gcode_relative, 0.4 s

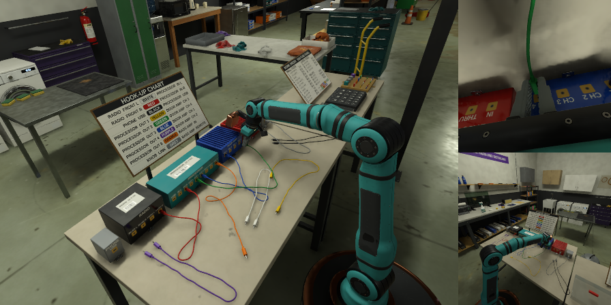R 665 -409 48, 29 -9 -95, 30 95 0, 12. Base. Camera 362 739 815, 27 -78 -57, -96 -29 -5

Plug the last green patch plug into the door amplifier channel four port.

G91 G1 X19.2 Y-6.0 Z0.2 A0.2 B0.1 C0.1 S0.0
